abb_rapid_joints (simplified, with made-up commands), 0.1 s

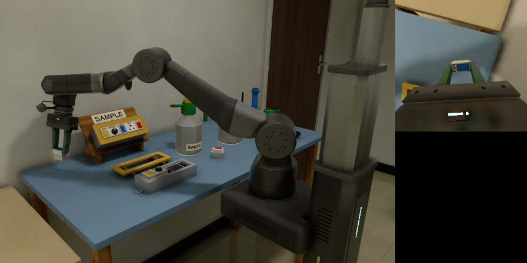R joints -34 69 26 14 82 103, 692 411 102, -8 23 -97, 95 32 0, 43. Torso joints 435. Base. Camera -470 839 548, 68 -66 -32, -69 -72 1
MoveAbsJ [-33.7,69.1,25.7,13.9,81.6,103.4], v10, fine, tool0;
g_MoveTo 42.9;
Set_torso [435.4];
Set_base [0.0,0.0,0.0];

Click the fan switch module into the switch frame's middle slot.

MoveAbsJ [-33.6,66.9,28.3,14.3,83.6,94.0], v150, fine, tool0;
g_MoveTo 34.7;
